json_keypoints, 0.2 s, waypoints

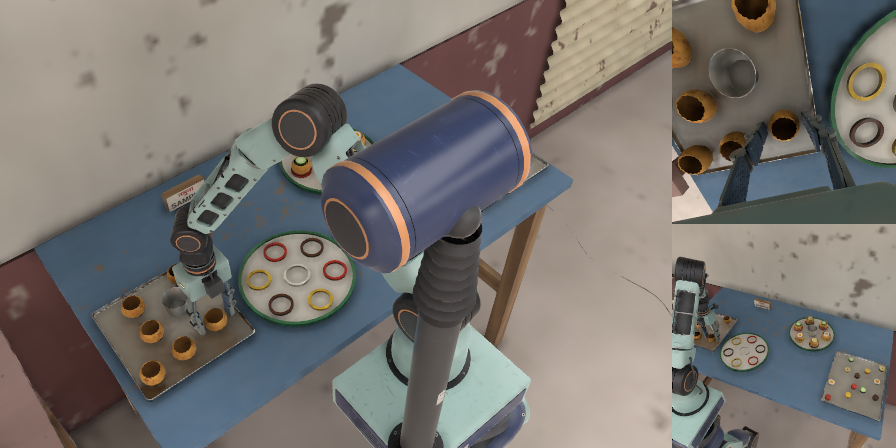R 443 217 37, 0 0 -100, 4 -100 0, 62. Base. Camera -346 497 1217, 52 -41 -75, -63 -78 -1
{"arm": {"points": [443.6, 216.5, 157.3, 441.8, 257.4, 37.3, 444.9, 175.6, 37.3]}, "base": [0.0, 0.0, 0.000]}

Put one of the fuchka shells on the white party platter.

{"arm": {"points": [442.8, 217.1, 157.2, 441.4, 250.6, 37.2, 444.0, 183.8, 37.2]}, "base": [0.0, -0.1, 0.000]}
